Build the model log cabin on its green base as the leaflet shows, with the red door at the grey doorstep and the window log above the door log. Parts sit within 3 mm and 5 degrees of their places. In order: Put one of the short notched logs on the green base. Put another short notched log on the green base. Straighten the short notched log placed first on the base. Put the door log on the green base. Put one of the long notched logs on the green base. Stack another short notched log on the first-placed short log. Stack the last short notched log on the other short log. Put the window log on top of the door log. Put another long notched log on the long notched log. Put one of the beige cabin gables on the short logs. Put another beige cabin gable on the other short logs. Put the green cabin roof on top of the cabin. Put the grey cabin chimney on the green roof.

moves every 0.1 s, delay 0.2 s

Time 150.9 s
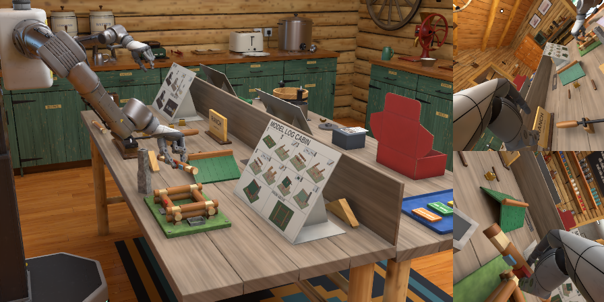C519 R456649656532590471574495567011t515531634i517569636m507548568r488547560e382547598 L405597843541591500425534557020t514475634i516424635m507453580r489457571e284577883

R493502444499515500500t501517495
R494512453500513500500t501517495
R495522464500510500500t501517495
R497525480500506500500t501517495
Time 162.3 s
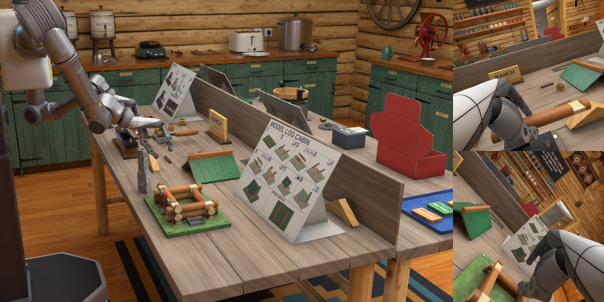C519 R445632640540591490586466538020t514525634i516577635m507546579r489543571e372524596 L395648779527592471409513460010t515469634i517433635m507452568r489453560e282643806

Lt501483495 B500499500
Lt501483495 B501495500
Lt501483495 B501489500
Lt501483495 B502483500
Lt501483495 B503477500
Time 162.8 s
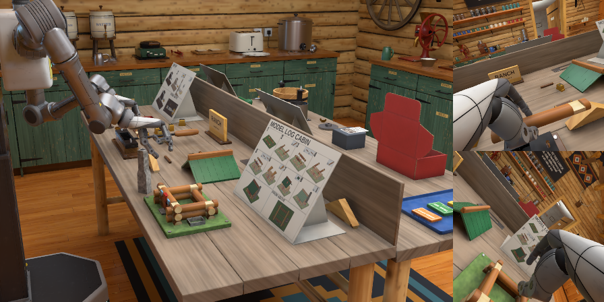C519 R445632640540591490586466538020t514525634i516577635m507546579r489543571e372525595 L395648779527592470409513460010t515469634i517433635m507452568r489453560e282643805

Lt501483495 B504470500
Lt501483495 B504465500
Lt501483495 B505460500
Lt501483495 B506455500
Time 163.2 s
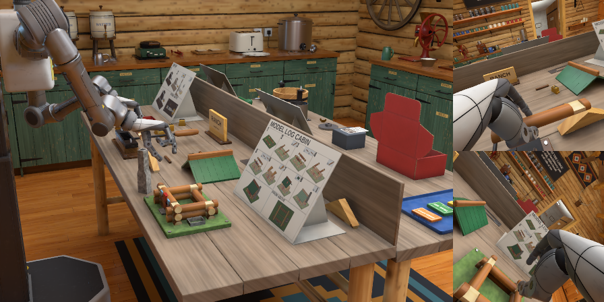C519 R450632632540591490586466538020t514525634i516577635m507546579r489543571e377525588 L400648771527592470409513460010t515469634i517433635m507452568r489453560e287643797

Lt501483495 B506450500
Lt501483495 B506446500
Lt501483495 B507443500
Lt501483495 B508439500
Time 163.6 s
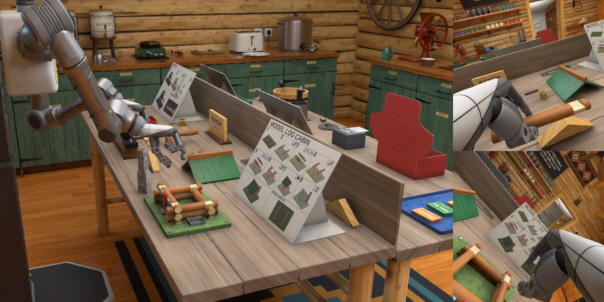C519 R459632616540591490586466538020t514525634i516577635m507546579r489543571e386525572 L409648755527592470409513460010t515469634i517433635m507452568r489453560e296643781

Lt501483495 B508437500
Lt501483495 B508434500
Lt501483495 B508433499
Lt501483495 B508431499
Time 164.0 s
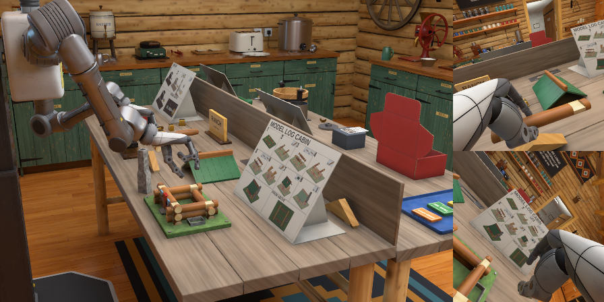C519 R469632597540591490586466538020t514525634i516577635m507546579r489543571e398525550 L420648736527592470409513460010t515469634i517433635m507452568r489453560e308643760

Lt501483495 B508431500
Lt501483495 B508431500
Lt501482495 B508432500
Lt501482495 B508432500
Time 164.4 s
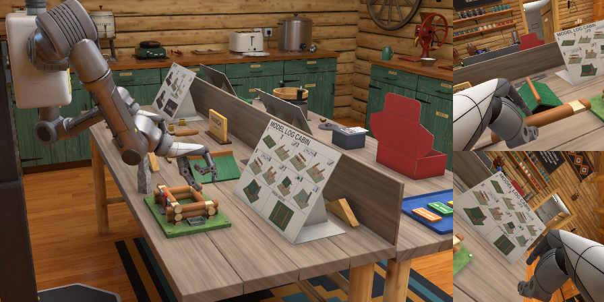C519 R485632569540591490586466538020t514525634i516577635m507546579r489543571e411524525 L435648709527592470409513460010t515469634i517433635m507452568r489453560e322643735

Lt501482495 B508434500
Lt501483495 B508436500
Lt501483495 B508439500
Lt501483494 B507442500
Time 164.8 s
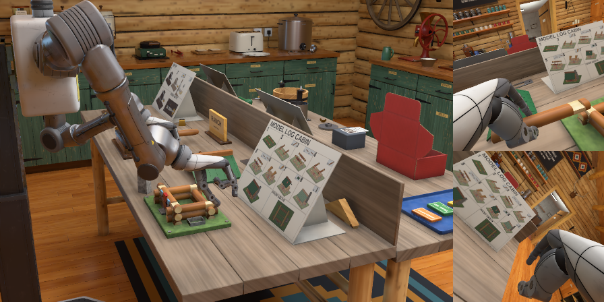C519 R498632545540591490586466538020t514525634i516577635m507546579r489543571e425524501 L449648684527592470409513460010t515469634i517433635m507452568r489453560e335643711

Lt501483494 B507446500
Lt500483495 B506450500
Lt500483495 B506455500
Lt500483495 B505460500
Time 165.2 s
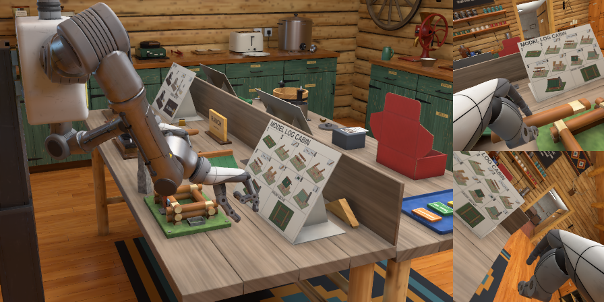C519 R510633524540591490586466538020t514525634i516577635m507546579r489543571e437524480 L461648663527592470409513460010t515469634i517433635m507452568r489453560e347643690

Lt500483495 B504465500
Lt500483495 B503470500
Lt500483495 B503476500
Lt500483495 B502482500
